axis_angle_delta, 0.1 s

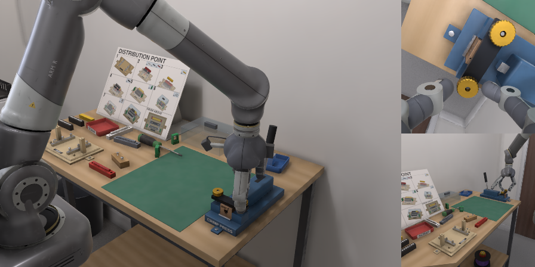R 484 -234 89, 0 0 -100, 87 49 0, 34, tips 0 -30 176, 30 115 165, 0 27 178, -30 113 166. Camera -176 -710 637, 66 62 -42, 68 -73 0

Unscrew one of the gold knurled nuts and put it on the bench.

position: 0.0 0.0 0.0; rotation: 0.00 0.00 -1.00 26.0; gripper: 3.4; thumb: 0.0 0.0 0.0; index: 0.0 0.8 -0.7; middle: 0.0 0.0 0.0; ring: 0.0 1.0 -0.8
